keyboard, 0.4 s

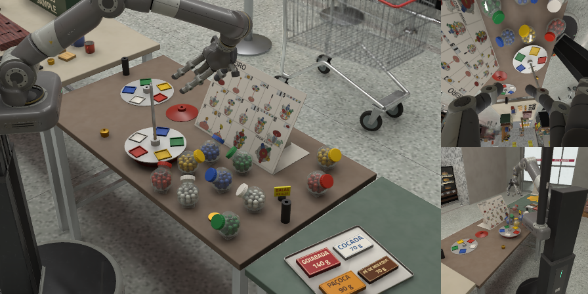R -48 1118 1992, -32 88 35, -84 -9 -54, 45, tips 0 -35 176, 30 124 158, 0 33 178, -30 125 157. Base. Camera 1493, -1 58 82, 100 1 0

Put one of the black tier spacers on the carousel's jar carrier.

> a36 f22 w67 q27
